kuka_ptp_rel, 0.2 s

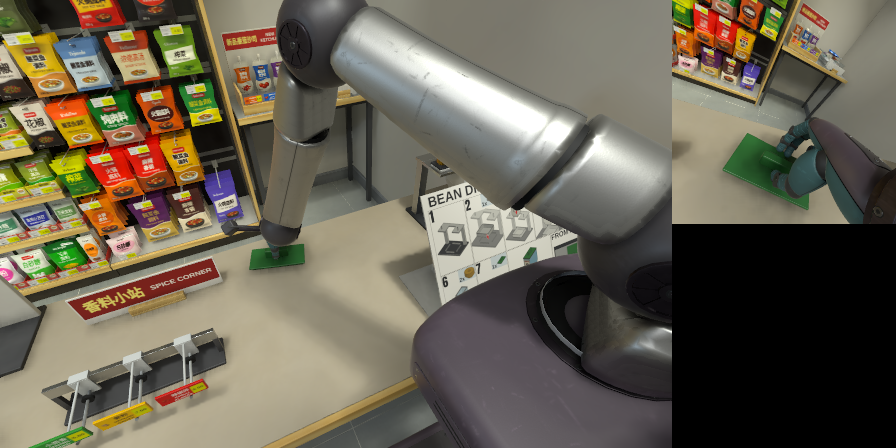R joints -31 69 0 87 61 -29 -16, 615 249 860, 18 13 -98, 95 -30 13, 27, tips 15 25 124, 23 68 125, 6 68 125, -10 40 66, -22 39 59. Torso joints 824. Base. Camera -7 296 1419, 73 -26 -63, -38 -92 -6

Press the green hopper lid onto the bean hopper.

PTP_REL {A1 0.09, A2 0.26, A3 0.04, A4 -0.13, A5 -0.30, A6 -0.07, A7 0.25}
GRIP(27.6)
